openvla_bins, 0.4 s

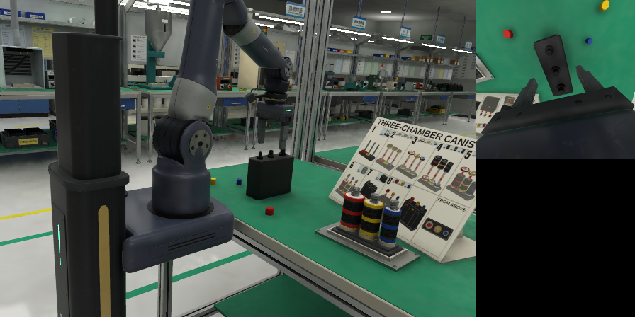R 103 -50 1184, -7 97 25, -65 -23 73, 81. Base. Camera 413, 7 -97 -25

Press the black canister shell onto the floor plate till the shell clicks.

126 164 138 128 130 128 187 128 128 128
